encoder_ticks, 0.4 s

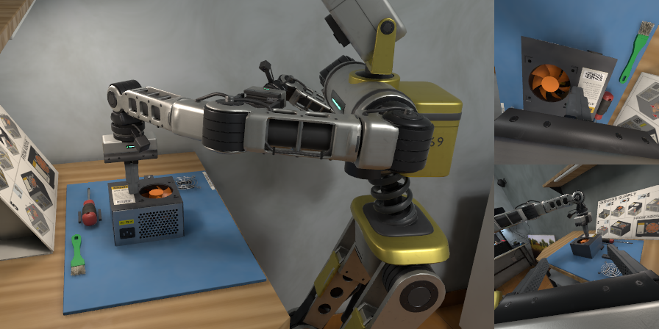R joints -38 30 55 134 -51 69 -58, 285 -284 208, 60 80 -7, 80 -60 -4, 110. L joints 94 -2 -95 48 -83 89 152, 549 -12 109, 0 0 -100, 97 23 0, 0. Torso joints 414. Base. Camera 371 1026 612, -7 -92 -40, -100 6 2
1611,2392,2674,3570,1467,2828,1394,110,3113,2027,963,2589,1099,3055,3782,0,414,0,0,2048

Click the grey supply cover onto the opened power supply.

1612,2394,2673,3569,1467,2827,1394,110,3103,2025,959,2584,1095,3047,3779,0,414,0,0,2048
